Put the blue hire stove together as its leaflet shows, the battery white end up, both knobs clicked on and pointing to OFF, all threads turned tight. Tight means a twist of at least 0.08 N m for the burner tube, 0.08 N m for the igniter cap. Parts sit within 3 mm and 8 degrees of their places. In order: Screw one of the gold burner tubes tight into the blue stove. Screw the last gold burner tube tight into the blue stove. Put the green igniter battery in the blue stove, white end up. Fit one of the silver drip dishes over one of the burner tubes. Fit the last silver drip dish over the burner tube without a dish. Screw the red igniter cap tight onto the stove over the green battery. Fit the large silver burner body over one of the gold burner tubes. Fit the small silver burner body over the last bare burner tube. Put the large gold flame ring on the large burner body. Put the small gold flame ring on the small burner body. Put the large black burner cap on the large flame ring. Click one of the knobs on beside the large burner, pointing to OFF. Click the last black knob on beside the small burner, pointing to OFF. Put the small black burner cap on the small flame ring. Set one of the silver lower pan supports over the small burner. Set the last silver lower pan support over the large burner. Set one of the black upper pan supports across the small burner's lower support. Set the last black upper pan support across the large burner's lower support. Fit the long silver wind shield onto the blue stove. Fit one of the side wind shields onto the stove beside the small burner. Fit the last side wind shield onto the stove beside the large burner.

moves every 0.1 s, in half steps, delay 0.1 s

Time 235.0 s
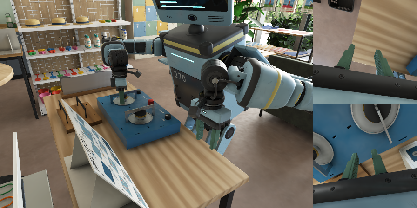C528 R458619486500600499515499401030e438569563 L541602383500600500443500582046e616563377

R427500539502536499500e503500549
R426500537500536500500e503500544
R429502538501536502500e502500542
R429500538501536502500
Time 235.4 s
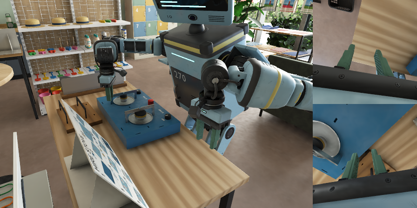C528 R442620494501600500487500401030e439569573 L541603383500600500443500582046e616563377

R427498539500536500500
R427500539500536500500
R427502539500536500500
R428500536500536500500
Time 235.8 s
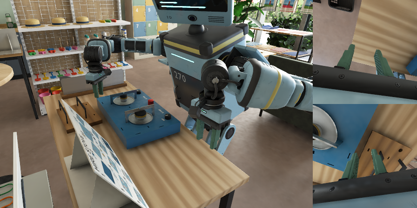C528 R426620503501600500460500408030e440570580 L541602383500600500443500582046e616563377

R426500537501536502500
R427500539501536502500e503494514
R427500539500536500500e504492509
R429500538500536500500
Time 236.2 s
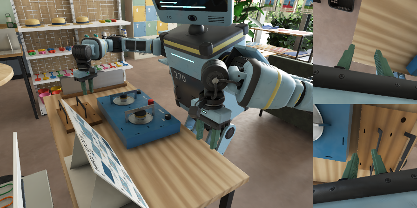C528 R410619511501600500436500423030e441569583 L541602383500600500443500582046e616563377

R431512537501534502500
R433532536501534502500
R448542526500526500500
R473548513500512500500
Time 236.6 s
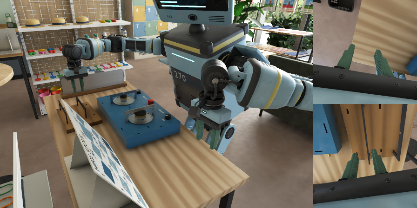C528 R395624519501600500418501442030e440571582 L541602383500600500443500582046e616562377

R492538506501504502500
R498518501
hold
hold
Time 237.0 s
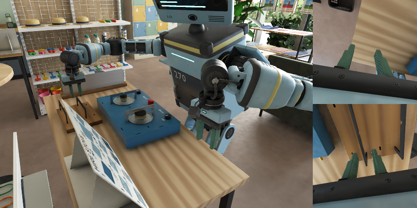C528 R393630520500600500416500445030e440574582 L541602383500600500443500582046e616562377

hold
R510516492
R518530486
R514538488
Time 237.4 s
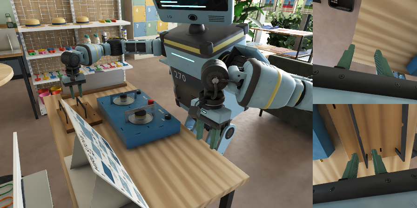C528 R395633519500600500416500445030e441575581 L541602383500600500443500582046e616562377

R504536494
R500524500
R500506500
hold
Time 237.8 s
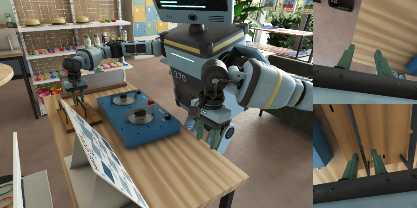C528 R395638518500600500417500445030e441577581 L541602383500600500443500582046e616562377

R500500500500500500470
R500500500
hold
hold
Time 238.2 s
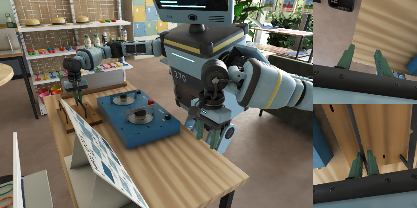C528 R396638518500600500417500445004e441577581 L541602383500600500443500582046e616562377

hold
hold
R500474500e499482503
R500446500
R500422500
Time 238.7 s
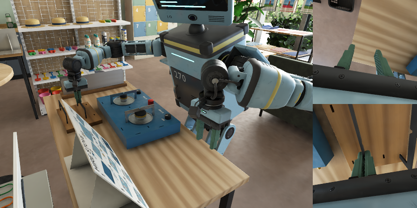C528 R395635518500600500417500445004e440574581 L541602383500600500443500582046e616563377

R502414499
R502410499
R504414500
R514414503e502462506
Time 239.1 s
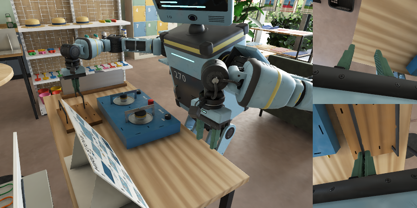C528 R396616518500600500417500445004e440567581 L541602383500600500443500582046e616563377

R528418506e506462515
R553432513499502498500e510474530
R576450516e514484544
R591474521499502498500e518496553
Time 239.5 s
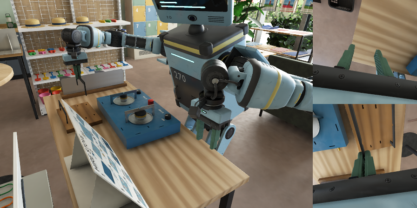C528 R405600520500600500416500446004e442561588 L541602383500600500443500582046e616563377

R598490522499504498500e519500553
R602498521
R603502520499502498500
R604502522499504498500
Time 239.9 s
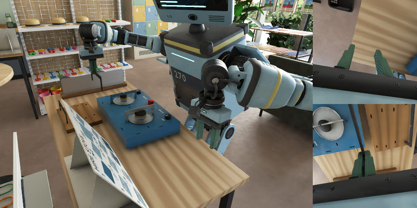C528 R426597525499600500415499447004e447562599 L541602383500600500443500582046e616562377

R602504521
R595520520501502497500
R580542517501502497500
R549564510
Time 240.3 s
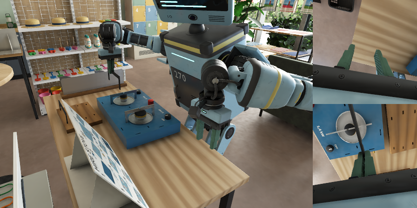C528 R447600530499600500414499449004e451563606 L541602383500600500443500582046e616562377

R523578503e508520518
R507576501
R502562499
R500544500
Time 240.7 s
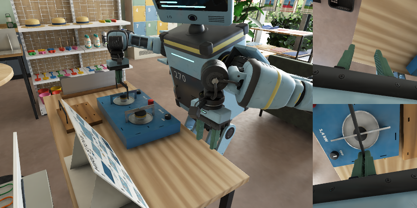C528 R452616531500600500414500449004e452568608 L541602383500600500443500582046e616563377

R500528500
R501512502
hold
hold
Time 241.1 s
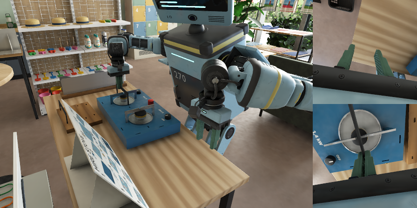C528 R452621531500600500414500449004e452569609 L541602383500600500443500582046e616563377

hold
R509500496508502503500
R516500496511502506500
R512504497509500505500
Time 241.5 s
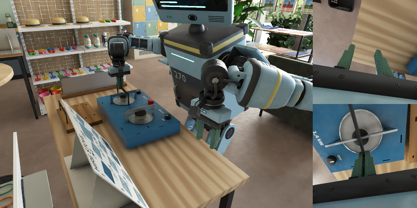C528 R454622530498600504413500450004e450569605 L541602383500600500443500582046e616563377

R504508498
R500512500
R501514502
R501516502
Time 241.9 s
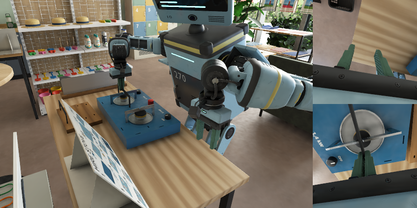C528 R454624530497600506413500450004e449570604 L541602383500600500443500582046e616563377

R500516500499500498500
R498512501497500497500
R498508501495500498500
R499506503494500496500
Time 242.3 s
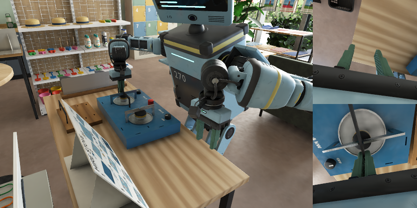C528 R454627531498600504413501450004e450571606 L541602383500600500443500582046e616563377

R499506503494500496500
R499506503
R500506500497500499500
hold
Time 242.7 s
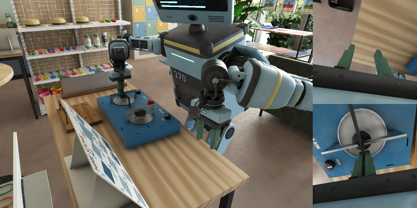C528 R454628531501600501413501450004e452572608 L541602383500600500443500582046e616563377

R500502500
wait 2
R500502500500500500527
hold
R500502500
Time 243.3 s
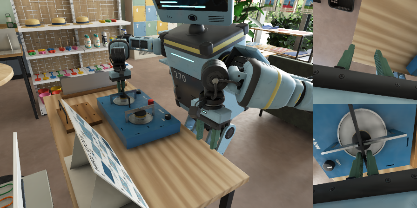C528 R454628531500600501413501450025e452572608 L541602383500600500443500582046e616563377

hold
hold
hold
R500488500
R500464500
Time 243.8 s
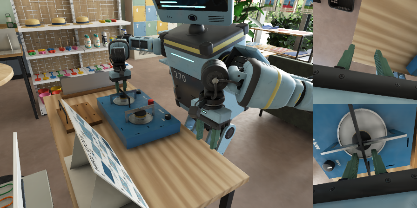C528 R454628531500600501413501450031e452572608 L541602383500600500443500582046e616563377

R482454494
R453462485
R426476478e486488476
R411490474500498500500e482490473
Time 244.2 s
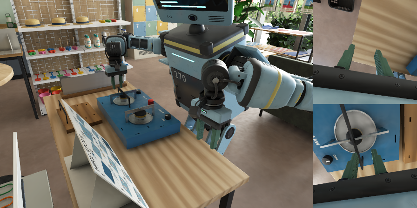C528 R445620528501600501413501450031e450569605 L541602383500600500443500582046e616562377

R406498472
R407502473500498500500
R404498472499498503500
R406502472499498503500
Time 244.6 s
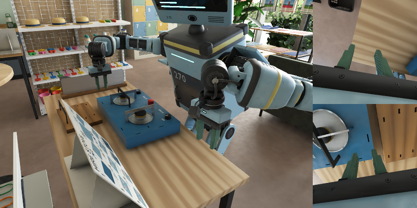C528 R424619522501600500414501449031e445569596 L541602383500600500443500582046e616563377

R406502472
R404502472501496502500e480494441
R406500472e482492436
R406500472499498503500e484496431
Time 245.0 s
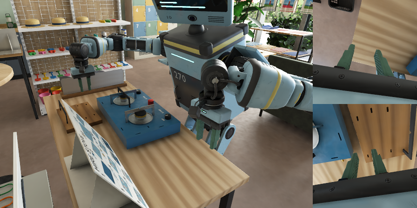C528 R403619516501600501415501447031e441568583 L541602383500600500443500582046e616563377

R409502473
R414502475501498502500
R421506476
R433520480499498503500
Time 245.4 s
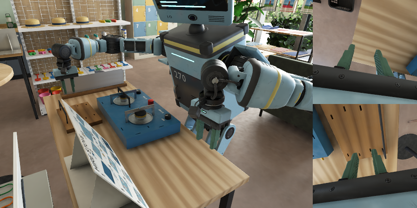C528 R384620510501600500416501446031e438568565 L541602383500600500443500582046e616562377

R443534482
R456540488
R477544492
R491538499
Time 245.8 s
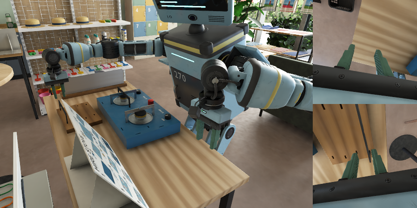C528 R375628508501600500416500445031e439572551 L541602383500600500443500582046e616562377

hold
R498504501
hold
hold
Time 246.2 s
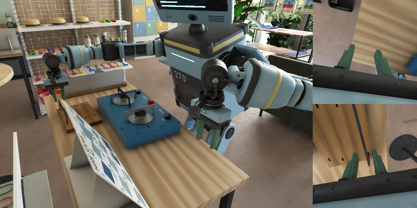C528 R374630508500600500416500445031e439573550 L541602383500600500443500582046e616562377

R504516488500498500500
R507532480
R506538482
R501534493
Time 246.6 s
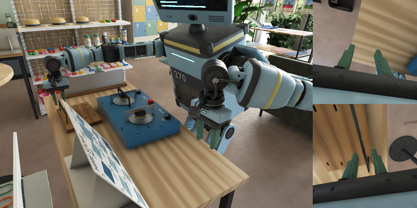C528 R375636505500600500417500445031e440576547 L541602383500600500443500582046e616562377

R500520500
R500506500
hold
R500500500500500500470
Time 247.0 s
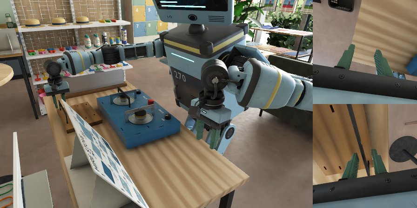C528 R375638505500600500417500445031e440577547 L541602383500600500443500582046e616562377

hold
hold
hold
hold
